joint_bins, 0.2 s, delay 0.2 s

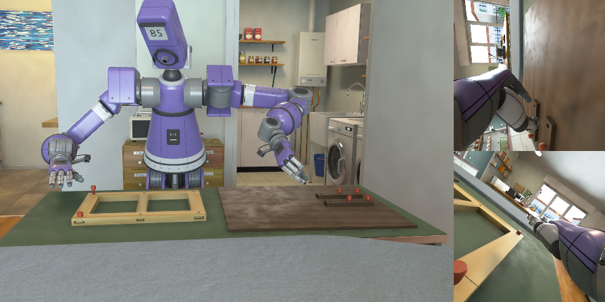R joints 34 47 -9 108 42 -36 7, 572 -280 891, 46 12 -88, 85 23 48, 30, tips 55 104 74, 27 143 97, 4 153 102, -17 145 98. L joints 80 85 -74 124 13 -60 28, 489 430 931, 28 70 -66, -93 37 0, 20, tips 15 -23 124, 15 -71 125, 6 -44 74, -10 -40 66. Torso joints 421. Base. Camera 1775 82 1243, -98 8 -17, 8 100 1

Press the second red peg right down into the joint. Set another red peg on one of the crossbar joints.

132 123 115 135 128 125 123 79 128 128 128 128 128 128 128 128 128 128 128 128 127 124 131 107 133 125 131 50 128 128 128 128 128 128 128 128 128 128 128 128 128 128 128 128
